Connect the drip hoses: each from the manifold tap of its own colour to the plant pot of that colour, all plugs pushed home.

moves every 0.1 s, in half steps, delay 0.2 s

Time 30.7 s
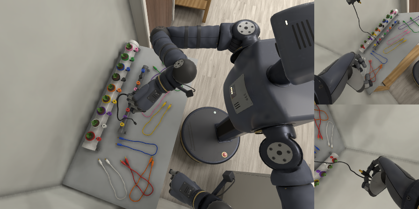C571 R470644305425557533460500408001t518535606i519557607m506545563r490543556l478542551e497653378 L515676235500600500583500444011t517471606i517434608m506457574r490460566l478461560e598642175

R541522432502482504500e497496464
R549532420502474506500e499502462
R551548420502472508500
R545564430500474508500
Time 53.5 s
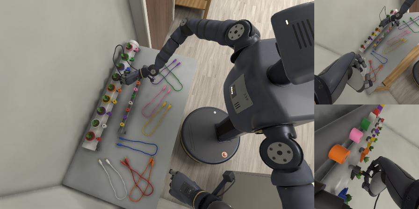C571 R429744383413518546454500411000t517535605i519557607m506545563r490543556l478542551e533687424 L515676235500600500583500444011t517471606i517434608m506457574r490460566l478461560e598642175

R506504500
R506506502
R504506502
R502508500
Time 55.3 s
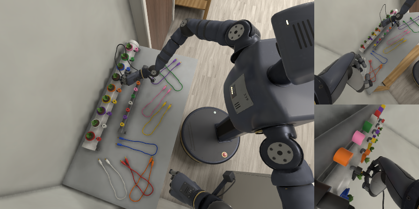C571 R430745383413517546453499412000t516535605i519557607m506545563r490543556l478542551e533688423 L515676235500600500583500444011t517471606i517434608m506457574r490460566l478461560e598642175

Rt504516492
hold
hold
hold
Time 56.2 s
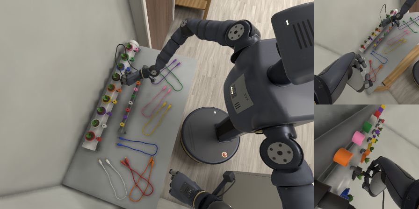C571 R430745383413518546453500412001t517535606i518558608m506545563r490543556l478542551e533688424 L515676235500600500583500444011t517471606i517434608m506457574r490460566l478461560e598642175

R500484500t500497501i500502499
R500472498t500497500
R500478498t500498499
R500490498t500500499i500502500m500499502r500499502l500499501
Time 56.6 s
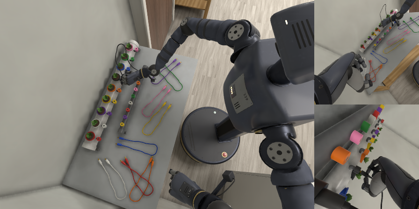C571 R430742383413518546453500411006t517531607i518560607m506545563r490543556l478542551e534686425 L515676235500600500583500444011t517471606i517434608m506457574r490460566l478461560e598642175

Rm500499506r500498503l501498503
Rt501504501i500496501m500499511r500497509l501497508
Rt501504501i500496501r500498508
Rt500504500i500495500
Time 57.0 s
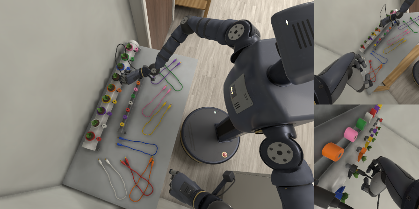C571 R430741383413518546454500411005t517532606i518561608m506543569r490541560l479539555e534686426 L515676235500600500583500444011t517471606i517434608m506457574r490460566l478461560e598642175

Rt500503500i501495500
Ri501495500
Rt500502500i500495500
Rt500502498i500496498
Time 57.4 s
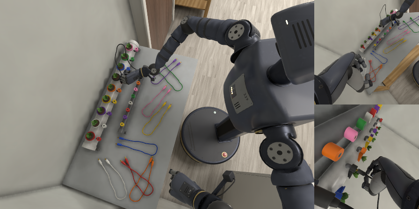C571 R430741383413518546454500411000t517536607i519555609m506543574r490540566l479539559e534686426 L515676235500600500583500444011t517471606i517434608m506457574r490460566l478461560e598642175

Rt501510494i502489493m500500497r500501498l500501498
Rt503517489i504483488r500500497l501500497
Rt503519488i504482487m500500497l501501497
R500504500m500500497r500500497l501501497
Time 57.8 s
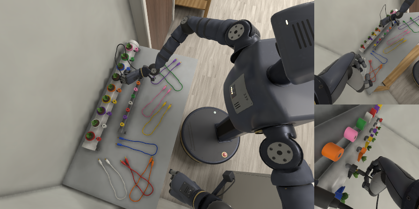C571 R430741383413518546454500411000t517537606i520553608m506543572r490541564l479539558e534686426 L515676235500600500583500444011t517471606i517434608m506457574r490460566l478461560e598642175

R500510502m500500497r500500497
R502516504m500500497r500500497l500500498
R502518504m500500497r500500497l500500498
Rm500500497l500500498
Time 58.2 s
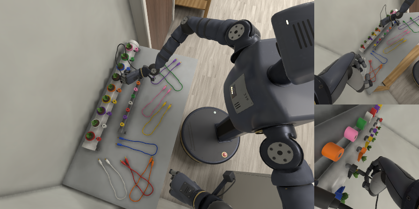C571 R430741383413517546453499411000t517537606i519552607m506543568r490540561l479540555e534686425 L515676235500600500583500444011t517471606i517434608m506457574r490460566l478461560e598642175

R502518502m500500497r500501497l500501498
hold
Rm500501498l500501499
Rm500501498r499501499l500501499
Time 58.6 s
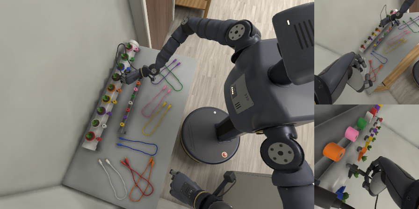C571 R430741383413517546453499412000t517537606i519552607m506543565r491541557l479541552e534687425 L516676235500600500583500444011t517471606i517434608m506457574r490460566l478461560e598642175

hold
R504522500
R506528500r500501499
R508534500502498498500
R508538502
R504538504
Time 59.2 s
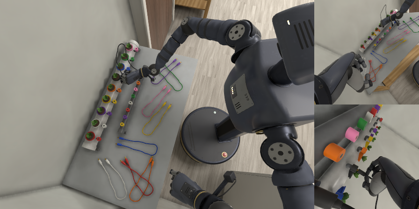C571 R430741383413516546453499412000t517537605i519552607m506544563r490542556l478542551e534687425 L516676235500600500583500444011t517471606i517434608m506457574r490460566l478461560e598642175

R500538506
hold
R504532506
hold
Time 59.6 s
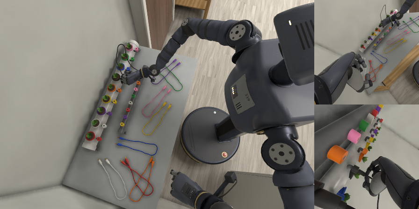C571 R430743383412516545454499411000t516538605i519553607m506544563r490542556l478542551e534688424 L516676234500600500583500444011t517471606i517434608m506457574r490460566l478461560e598642175

hold
hold
R504516502e496496502
R502500500t504518489m500501500r500501500
R498498500t503513493i503488492m500500502r500500502l500500501
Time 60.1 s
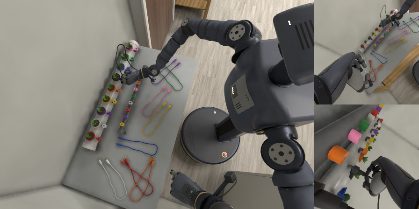C571 R430743383413517545454499411000t516538606i519553608m506544563r490542556l478542551e534687425 L516676234500600500583500444011t517471606i517434608m506457574r490460566l478461560e598642175

Rt502503498i501500497m500499507r500498506l501498505
Rt501495501i499509500m500499506r500498505
Rt501494501i499510500m500499508r500498507l501498506
Rt501493502i499508501m500500506
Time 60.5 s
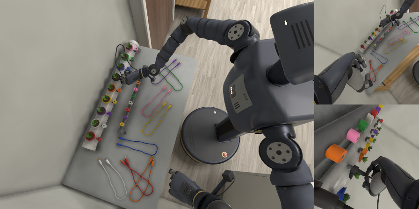C571 R430742383413518545454500411000t517537605i519556607m507544568r490541561l479540555e533686425 L515676235500600500583500444011t517471606i517434608m506457574r490460566l478461560e598642175

Rt500497500i499503500m500499503r500500504l500500503
Rm500500502
R504498500t500501500i500499500l500500501
R522490489
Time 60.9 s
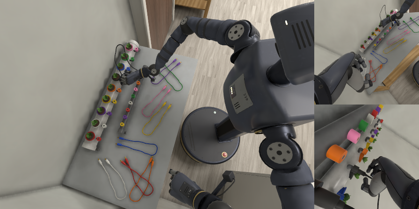C571 R430742383413517545454500411007t518531606i518563607m507543574r490540566l479539559e533686425 L515676235500600500583500444011t517471606i517434608m506457574r490460566l478461560e598642175

R539482481498502498500
R541476480492506488500
R531472483487510476500t500496500i500503500
R524470487483510471500
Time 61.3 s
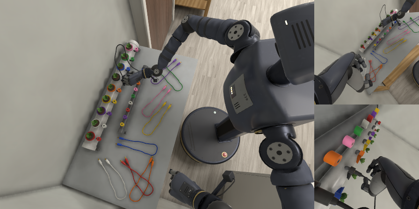C571 R437739380414522546452500412006t518532607i518563608m507543574r490540566l479539560e536684428 L515676235500600500583500444011t517471606i517434608m506457574r490460566l478461560e598642175

R524474487481510467500
R525476485481508467500t500499500
R527480483479506467500
R531488483479504467500
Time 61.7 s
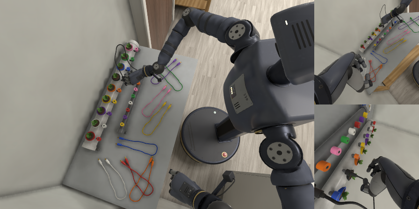C571 R442734377425547548446500416011t518528607i518565608m507543574r490540566l479539560e535677432 L515676235500600500583500444011t517471606i517434608m506457574r490460566l478461560e598642175

R535494483479504469500e496464512
R537500479479500469500
R537504479479498467500
R539508479479494467500
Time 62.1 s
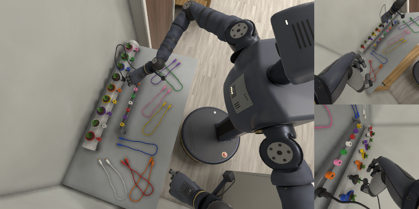C571 R450734372440569540445500417011t518528607i518565608m507543574r490540566l479539560e535670435 L515676235500600500583500444011t517471606i517434608m506457574r490460566l478461560e598642175

R541510478481490469500
R541512476481486469500
R541514474483482469500
R541514476485480471500
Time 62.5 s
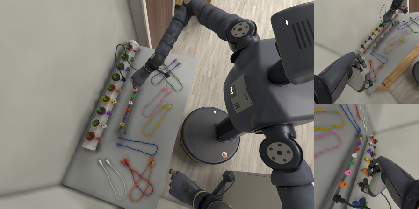C571 R460736367456586525451500413011t518528607i518565608m507543574r490540566l479539560e535665437 L515676235500600500583500444011t517471606i517434608m506457574r490460566l478461560e598642175

R541516476487476472500
R539516477489474474500
R537516477491470476500
R537516479495468478500
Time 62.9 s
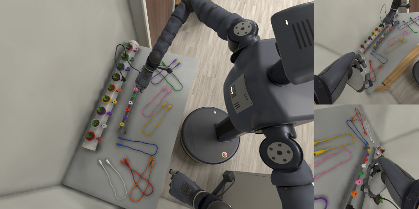C571 R469740361471595510467500406011t518528607i518565608m507543574r490540566l479539560e533659436 L515676235500600500583500444011t517471606i517434608m506457574r490460566l478461560e598642175

R535516479495468480500
R533516479497466482500
R533516479497464484500
R533514479499462486500
